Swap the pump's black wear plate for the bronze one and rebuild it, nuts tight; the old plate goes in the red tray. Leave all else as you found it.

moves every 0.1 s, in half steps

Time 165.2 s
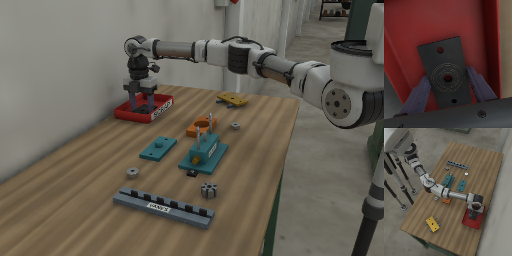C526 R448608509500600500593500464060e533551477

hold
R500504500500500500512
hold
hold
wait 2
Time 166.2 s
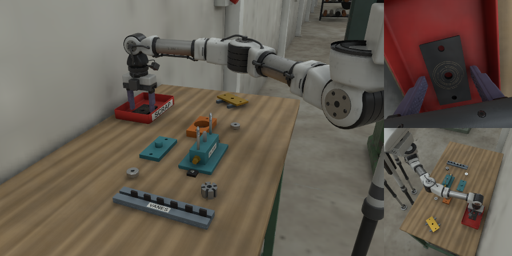C526 R448605509500600500593500464072e533550477

R504414500
R520402504
R542406508
R571424517
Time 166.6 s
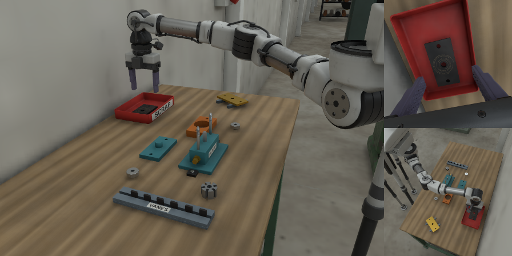C526 R454586510499600500593501464078e537541478

R593452522
R608478524
R614494525
R614498525
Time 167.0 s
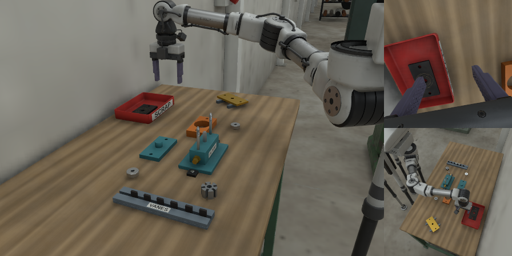C526 R476581515499600500593501464078e558537486

R614500525
R615502523
R614502525
R614500525
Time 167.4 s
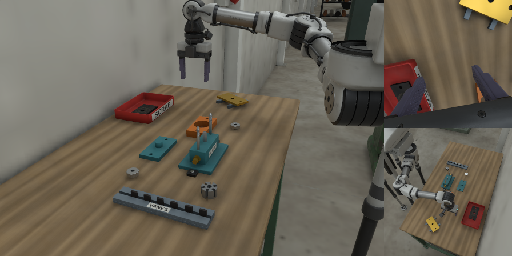C526 R499581520499600500593501464078e581537488

R614500525
R614500525
R614500525
R608508522501500498500
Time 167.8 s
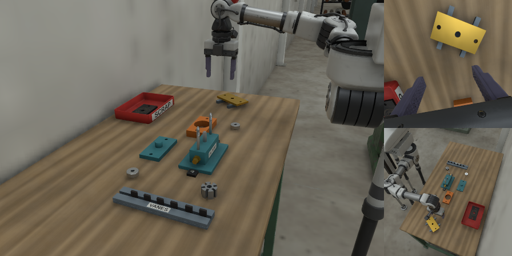C526 R522581525499600500593501464078e601538486

R597520519
R572532515
R540538509
R514532504
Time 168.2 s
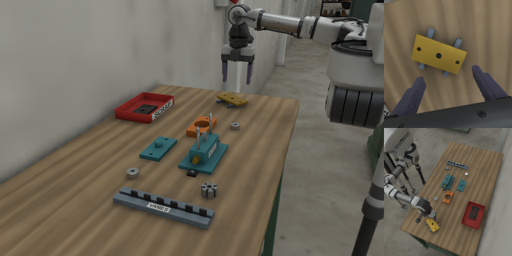C526 R534587527500600500593500464078e613541483

R502518501
hold
hold
hold
R498506504500484500500
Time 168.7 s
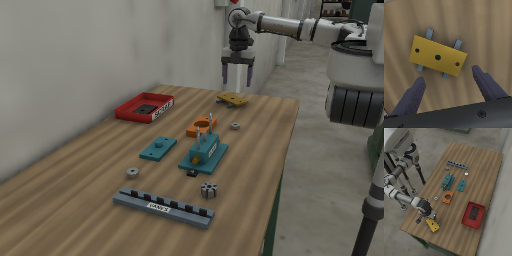C526 R535589527500600500593500464078e613542483

R497512507500468500500
R495522511500450500500
R492526512500436500500
R492530514500426500500
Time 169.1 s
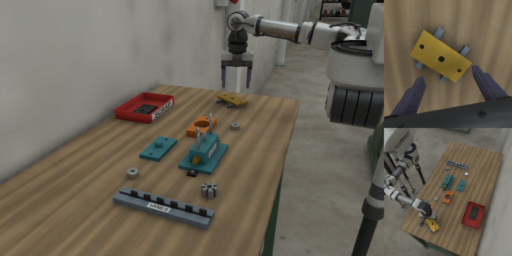C526 R534593529500600500600500495078e612545484

R493530515500424500500
R495530515500428500500
R494528513500434500500
R493520510500448500500
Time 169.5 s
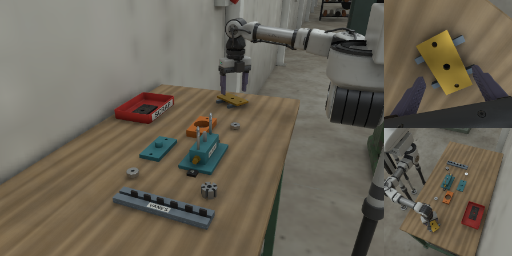C526 R532599532500600500590500544078e610549485

R497514507500464500500
R498508504500482500500
hold
R500500500
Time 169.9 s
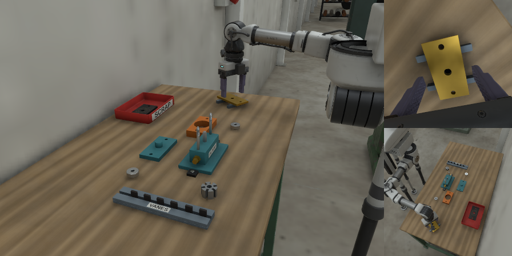C526 R532601533500600500581500558078e609550485

hold
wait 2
R500514500
R498526499
R499532497
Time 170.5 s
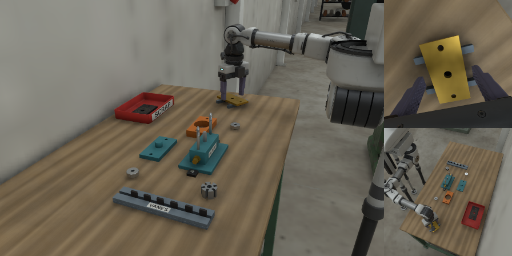C526 R532604533500600499581500558078e609551485

R498524499
R500514500
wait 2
R500500500500500500460
R500500500500500500460
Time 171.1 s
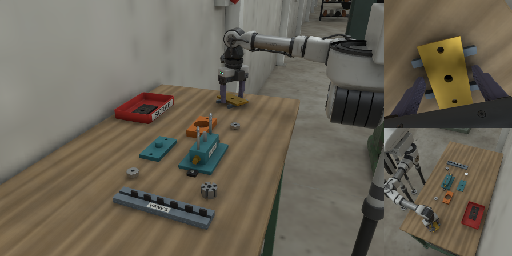C526 R532607533500600500581500558078e609553485

R500500500500500500460
hold
R500500500500500500460
R500500500500500500460
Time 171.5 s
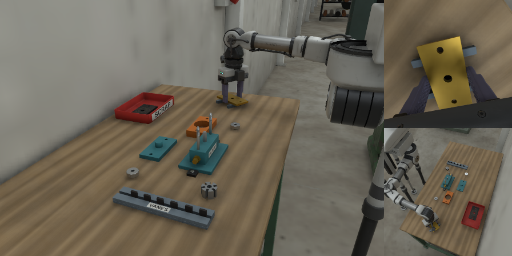C526 R532607533500600500581500558060e609553485

R500500500500500500490
R500500500500500500490
R500488500500500500490
R500466500
R499434493
R495406482
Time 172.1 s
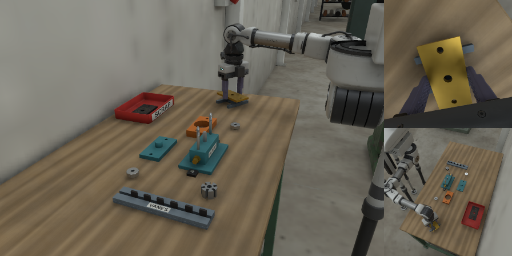C526 R532601532500600499582500558060e609550485

R489402460502506501500
R482416433500518500500
R475440408500528500500
R470462395500532500500e507482494
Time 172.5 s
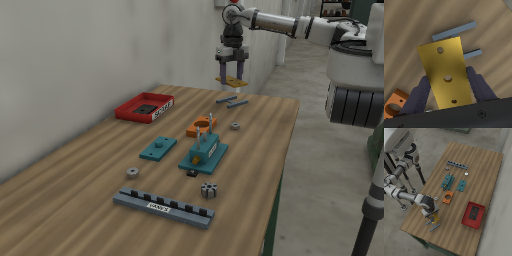C526 R528584520500600500587500549060e610541484

R468476389500532500500e506490496
R469482388498532499500e499484497
R468480385498532499500e493472497
R468480385497532501500
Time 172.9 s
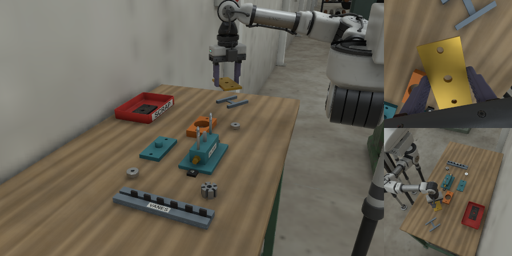C526 R522580498501600500596499528060e610537483

R468480385499532502500
R467482387500532500500
R468482385500532500500
R468480385498532499500
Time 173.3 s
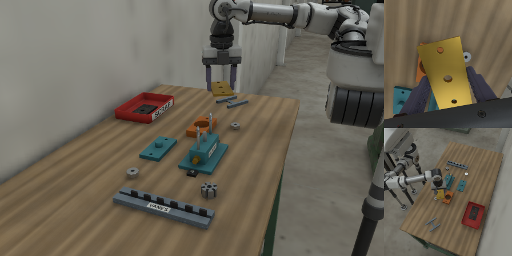C526 R516577475500600501600500506060e606530483

R468480385497532501500
R467480387499530502500
R467482387500530500500e436466500
R468480385500532500500e424478503
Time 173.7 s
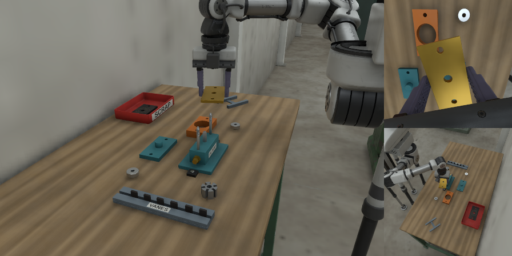C526 R510573452500600501599500484060e595522482

R470488390500532500500e419490505
R474502401499530502500e419502505
R479516425497522501500e435506504
R486528459
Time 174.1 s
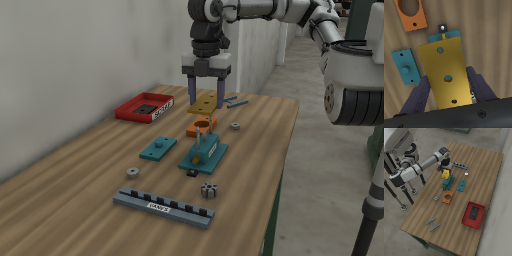C526 R504573433500600500594500465060e580521483

R494528484
hold
R500502500
hold
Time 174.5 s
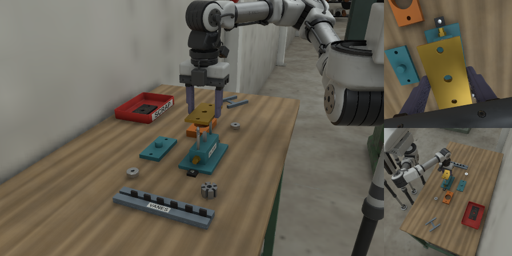C526 R504578431500600500593500464060e578522484

hold
R500506500
R500516500
R500522500
R502522501
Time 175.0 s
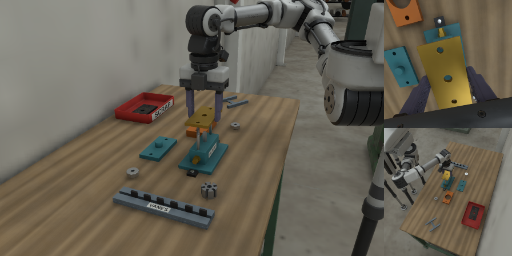C526 R504581431500600500593500464060e577524484

R503526499500502500500
R500530500
R500532500
R500530500
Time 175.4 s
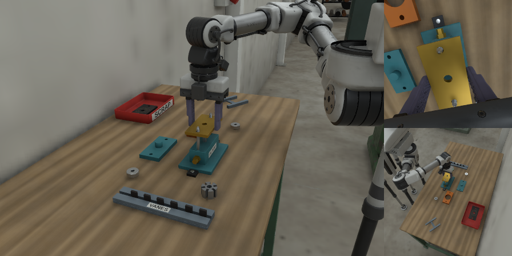C526 R504587431500600500593500463060e577526485

R500526500
R500522500
R500524500
R500530500
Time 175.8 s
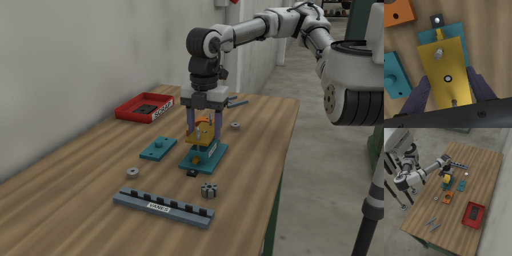C526 R504593431500600500593500463060e576528486

R500528500
R500520500
R500510500
hold
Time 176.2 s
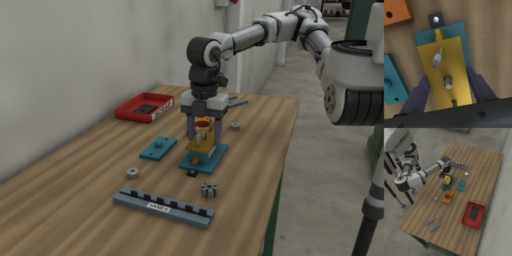C526 R504597431500600500593500463060e575530486

hold
R502506501501500498512
hold
hold
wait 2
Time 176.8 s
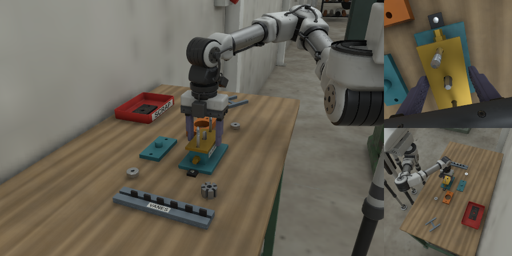C526 R504598431500600500593500463072e575530486

hold
R501496498500500500482
R501478498
R499454497
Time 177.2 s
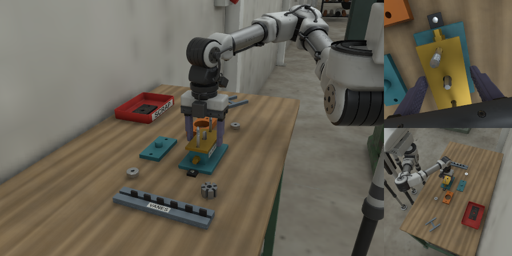C526 R504596431500600500593500463065e575530486

R500428491
R501410478
R503406449e471482491
R505424425e448486490
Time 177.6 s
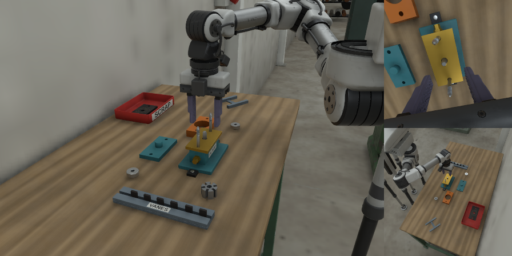C526 R504580426500600500593500463054e574524484

R505454406e429482483
R505478395500498500500e410490480
R508506390e402498474
R507528396e397514471
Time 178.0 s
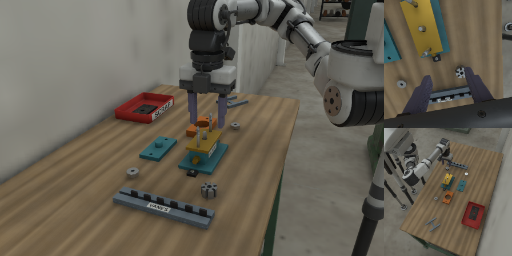C526 R505575406500600500593500464054e557522480

R503556414e402530474
R503580434e419536479
R503592460e447532487
R502590481
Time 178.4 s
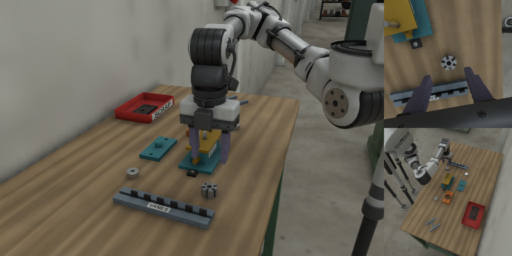C526 R506589392500600500593500464054e540527476

R500572496
R498550499
R500524500
R500508500
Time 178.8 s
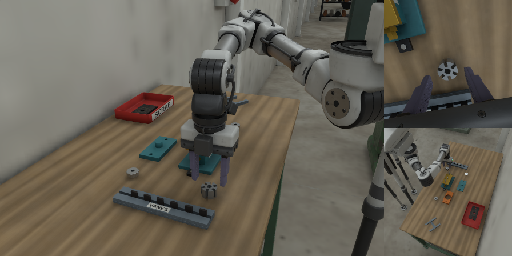C526 R506600391500600500593500464054e538532476

hold
R500500500
hold
R500510500
R499526502
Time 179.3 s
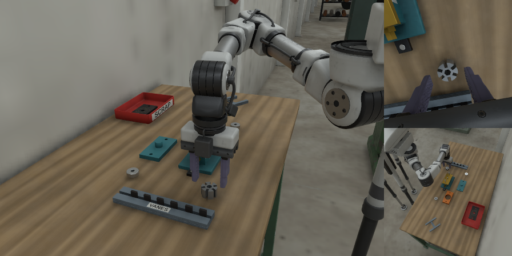C526 R506601391500600500593500464054e538532476

R499538502
R499538502
R500526500
R500512500
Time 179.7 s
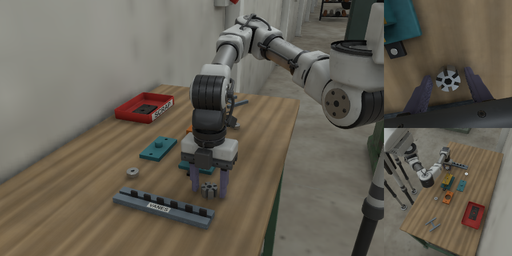C526 R506608391500600500593500464054e536535476

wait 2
R500500500500500500460
R500500500500500500460
R500500500500500500460
hold
R500500500500500500460
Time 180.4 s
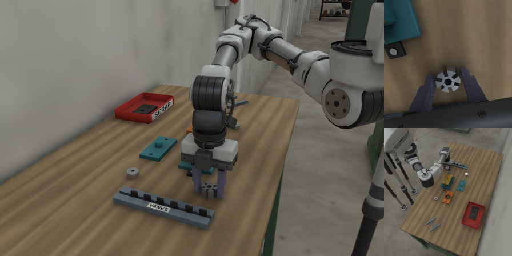C526 R506608391500600500593500464036e536535476

R500500500500500500464
hold
hold
R500488500
R500468500
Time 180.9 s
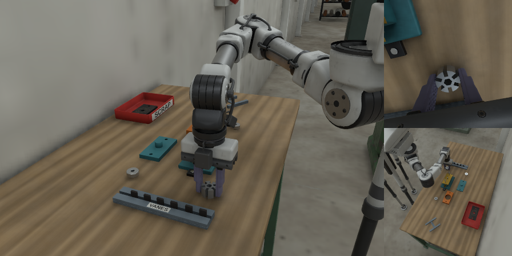C526 R506607391500600500593500464035e536535476

R500442500
R500416500
R500400504
R501394513
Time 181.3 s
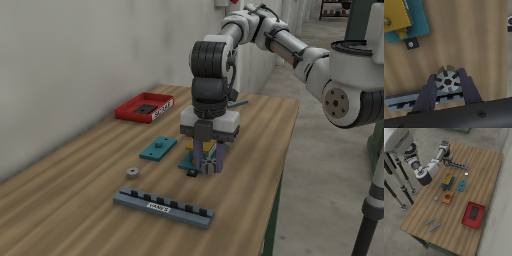C526 R506589392500600500593500464035e540528476

R500402535
R497416560
R496440583
R494466598500502500500
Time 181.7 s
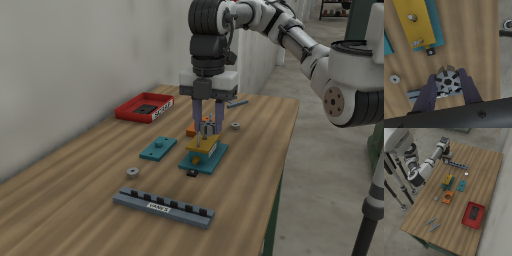C526 R505574405500600500593500464035e552525480

R494488607
R494500611
R495518599501502498500e578512517
R495542579e565508511
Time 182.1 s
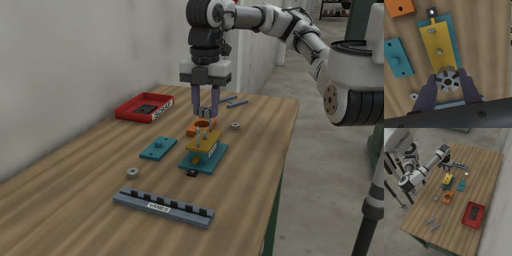C526 R504576426501600499593499462035e569532486

R496554553
R497550527
R499532508
R500514500
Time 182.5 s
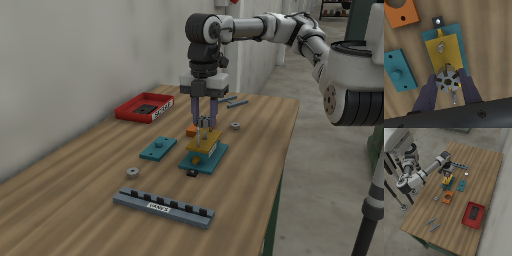C526 R504584431501600500593499463035e574535488

hold
R500500500
hold
R500500500
R500508500
R500518500
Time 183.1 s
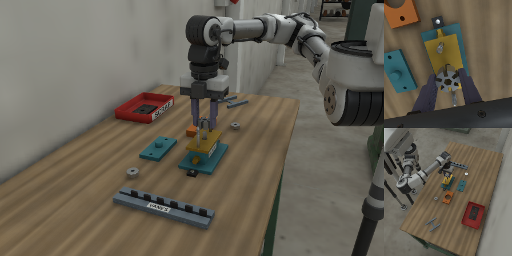C526 R504586431501600500593499463035e574536488

R500522500
R500522500
R500524500
R500526500
